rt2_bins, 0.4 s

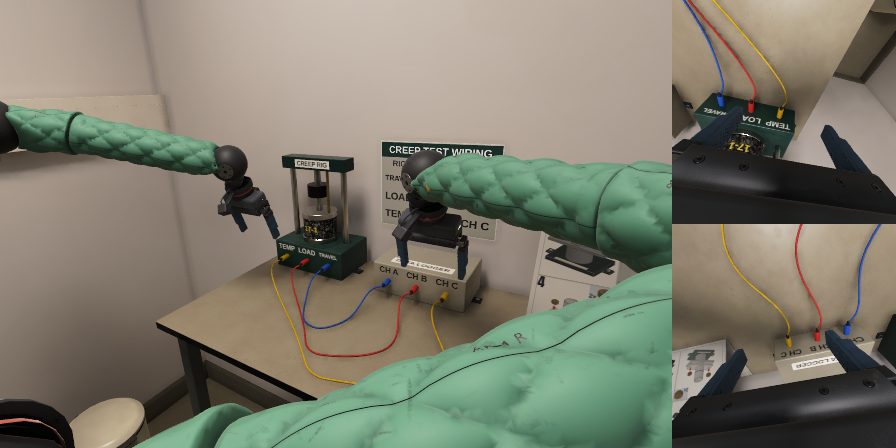R 745 -358 1042, 27 -3 -96, 12 99 1, 110. L 807 127 1039, 35 -4 -94, 12 99 0, 110. Base. Camera 23 -505 1388, 84 42 -33, 44 -90 -4

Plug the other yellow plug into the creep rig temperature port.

1 128 128 128 128 128 128 0 128 128 128 128 128 128 1 128 128 128
